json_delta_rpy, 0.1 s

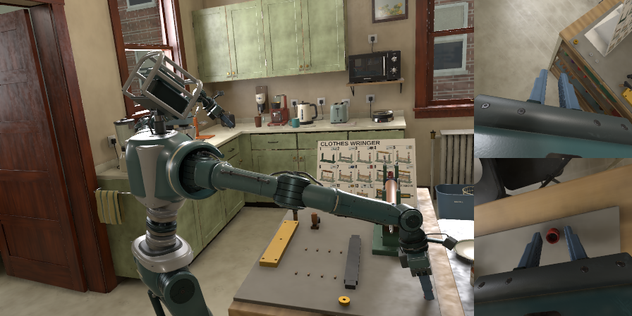R 439 -716 37, 16 -20 -97, -80 -60 -1, 38. L 531 392 386, 63 -16 -76, -25 -97 0, 20. Base. Camera -412 -1238 655, 50 84 -23, 84 -53 -10

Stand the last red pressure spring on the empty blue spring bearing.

{"right": {"grip": 0.32}}
